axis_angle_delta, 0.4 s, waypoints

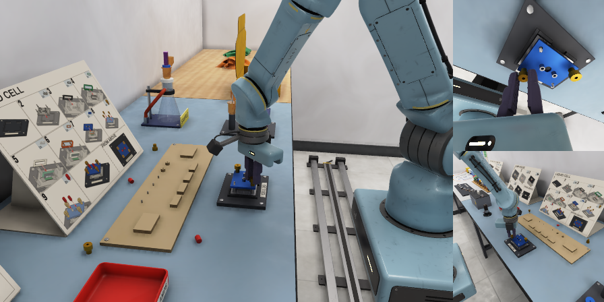R 434 -12 60, 1 0 -100, 72 -69 0, 15. Base. Camera 381 765 459, 13 -91 -40, -99 -14 1

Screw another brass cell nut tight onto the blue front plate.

position: -0.5 -0.2 -0.1; rotation: 0.00 0.00 -1.00 52.3; gripper: 0.5
base: 0.0 0.0 0.0
